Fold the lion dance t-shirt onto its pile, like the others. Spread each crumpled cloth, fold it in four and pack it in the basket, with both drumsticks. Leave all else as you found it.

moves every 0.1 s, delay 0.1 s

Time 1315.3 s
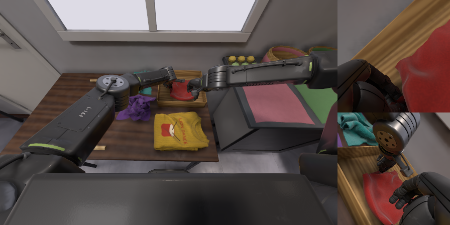C558 R528610342500600500464500593044t512511604i517568605m504567605r490568602l477570591e601537291 L502641386500600501504501400000t513467604i518455605m504455605r489461602l477459592e454571309 E500558

L499469498
L499462497502502500500
L499459497502502500500
L499455497503503500500
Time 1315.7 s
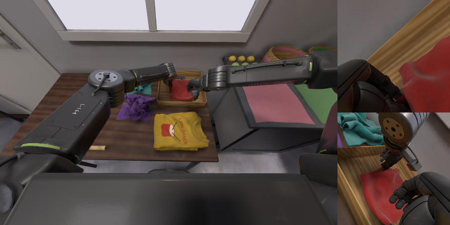C558 R528610342500600500464500593044t512511604i517568605m504567605r490568602l477570591e601537291 L502633386500600502503502400000t513467604i518456605m503456605r489461602l477459592e450567310 E500558

L499452497504503500500e483473504
L501449496506504500500e483469503
L502446495507505500500
L502444495509506500500
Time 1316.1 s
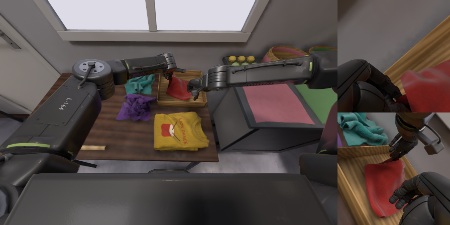C558 R528610342500600500464500593044t512511604i517568605m504567605r490568602l477570591e601537291 L502619386500600506499506400000t513467604i518456605m503456605r489461602l477459592e444559312 E500558

L502443494510507500500
L502442495512507499500
L502441494512508499500e481473497
L501441494513508499500e482472496
